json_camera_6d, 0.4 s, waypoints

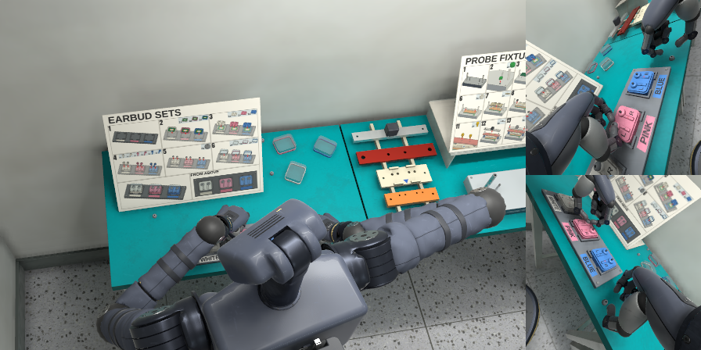R 142 190 1805, -7 51 86, -65 -68 35, 13, tips 18 27 106, 17 66 108, 7 43 74, -10 40 66, -22 39 60. L -70 163 1794, -3 50 87, -50 74 -45, 1, tips 18 -34 106, 18 -56 108, 6 -43 69, -10 -41 61, -21 -40 55. Base. Camera 1659, 7 -51 -86
{"right": {"position": [0.142, 0.190, 1.805], "rotation": [-0.758, 0.529, -0.382, -0.648, -0.677, 0.348], "gripper": 0.013, "thumb": [0.018, 0.027, 0.106], "index": [0.017, 0.066, 0.108], "middle": [0.007, 0.043, 0.074], "ring": [-0.010, 0.040, 0.066], "little": [-0.022, 0.039, 0.060]}, "left": {"position": [-0.070, 0.163, 1.794], "rotation": [0.868, 0.443, -0.226, -0.496, 0.744, -0.447], "gripper": 0.001, "thumb": [0.018, -0.034, 0.106], "index": [0.018, -0.056, 0.108], "middle": [0.006, -0.043, 0.069], "ring": [-0.010, -0.041, 0.061], "little": [-0.021, -0.040, 0.055]}, "base": [0.000, 0.000, 0.000]}

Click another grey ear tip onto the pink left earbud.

{"right": {"position": [0.142, 0.190, 1.805], "rotation": [-0.749, 0.538, -0.387, -0.658, -0.673, 0.339], "gripper": 0.013, "thumb": [0.018, 0.027, 0.106], "index": [0.017, 0.066, 0.108], "middle": [0.007, 0.043, 0.073], "ring": [-0.010, 0.040, 0.065], "little": [-0.021, 0.039, 0.060]}, "left": {"position": [-0.071, 0.160, 1.786], "rotation": [0.868, 0.443, -0.225, -0.495, 0.742, -0.452], "gripper": 0.008, "thumb": [0.018, -0.029, 0.107], "index": [0.017, -0.062, 0.108], "middle": [0.006, -0.043, 0.069], "ring": [-0.010, -0.040, 0.062], "little": [-0.021, -0.040, 0.056]}, "base": [0.000, 0.000, -0.001]}
